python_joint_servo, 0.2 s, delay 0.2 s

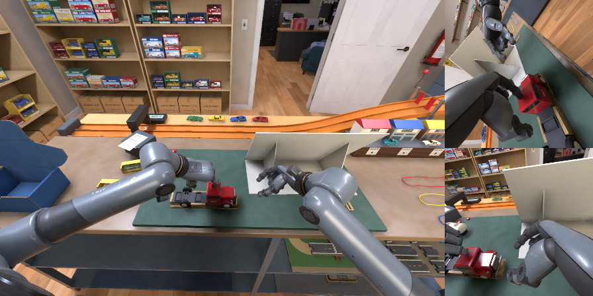R joints 23 37 -38 122 39 -62 71, 519 12 145, -14 65 -74, 99 9 -11, 25, tips 17 18 124, 26 75 125, 6 44 75, -13 40 66. L joints 3 63 -19 134 54 -55 -21, 495 203 116, 34 12 -93, -43 90 -5, 33, tips 17 -11 124, 26 -79 125, 6 -44 74, -13 -40 66. Torso joints 713. Base. Camera 126 24 618, 73 23 -64, 29 -96 0
right.servo_j([0.405, 0.645, -0.667, 2.132, 0.682, -1.078, 1.241])
right.gripper.move(0.025)
right.move_thumb(0.017, 0.018, 0.124)
right.move_index(0.026, 0.075, 0.125)
right.move_middle(0.006, 0.044, 0.075)
right.move_ring(-0.013, 0.040, 0.066)
left.servo_j([0.052, 1.093, -0.330, 2.336, 0.934, -0.954, -0.375])
left.gripper.move(0.033)
left.move_thumb(0.017, -0.011, 0.124)
left.move_index(0.026, -0.079, 0.125)
left.move_middle(0.006, -0.044, 0.074)
left.move_ring(-0.013, -0.040, 0.066)
torso.move(0.713)
base.move(0.000, 0.000, 0.000)

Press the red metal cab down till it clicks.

right.servo_j([0.411, 0.643, -0.666, 2.125, 0.688, -1.079, 1.239])
right.move_index(0.027, 0.075, 0.125)
right.move_middle(0.006, 0.044, 0.074)
left.servo_j([0.078, 1.098, -0.351, 2.324, 0.926, -0.990, -0.363])
left.gripper.move(0.036)
left.move_index(0.027, -0.084, 0.126)
left.move_middle(0.006, -0.044, 0.075)
torso.move(0.712)
